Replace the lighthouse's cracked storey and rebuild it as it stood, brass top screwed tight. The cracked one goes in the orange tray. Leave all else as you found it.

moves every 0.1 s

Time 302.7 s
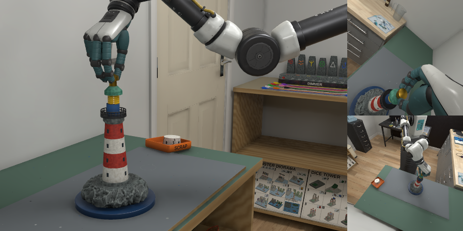C512 R468527477500600500443500418017t513530624i524562625m506561625r490541560l479540555e548515496

R503498499500552500500t505528489i498485494m499487494r500501497l500500498
R503498499501556500500l500500498
R503498499501558500500t506528489r500501498l500501498
R503498499501558500500r500501498
R503498498501558500500
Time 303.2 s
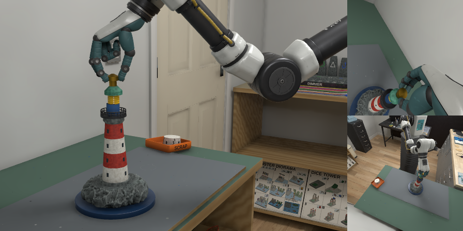C512 R469527478500600499400500505015t513531623i525562625m506561625r490542557l479540552e555527482

R503498498501558500500
R502498498501557499500i496483494r499501499l500501499
R502497498501557499500
R502497498501554499500
R502497498501550500500
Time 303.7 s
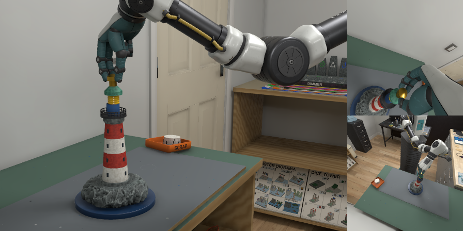C512 R469527477500600499451501587015t513531623i525562625m506561625r490543556l478541551e553517467

R502497498501541500500t508527490
R502497498501533500500
R502497498500528500500
R502497498500520500500
R502497499500510500500
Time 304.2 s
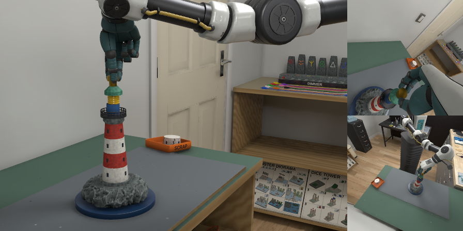C512 R469527477500600500499500600015t513531624i526562625m506561625r490543556l478541551e548497464

Rt510527489i495483493
hold
Rt509526490i496483494
Rt504513496i499491497m500494497
Rt499500500i501500500m500501500
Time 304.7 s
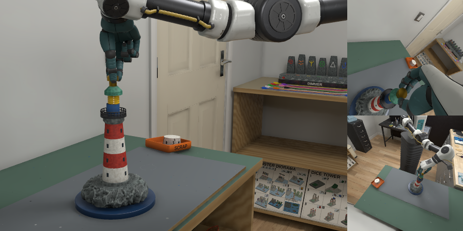C512 R469527477500600500500500600016t513531624i525563626m506561625r490543556l478541551e547496464

Rt499498500i500502500m500503500
Rt500496500i500504500m500504500
Rt501489500i500511500m500511500r500499502l500499501
Rt502481500i499521499m500522499r500499504l500499503
Rt502485500i499516499m501517500r501497505l501497504
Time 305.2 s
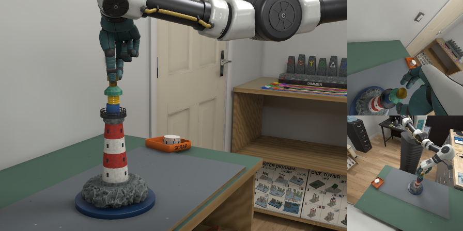C512 R469527477499600500500500600047t514516624i525579626m506578625r490542559l478540553e547495464

Ri499508499m501509500r500499506l501499505
hold
Rr500500504l500500503
hold
Rr500500502l500500502
hold
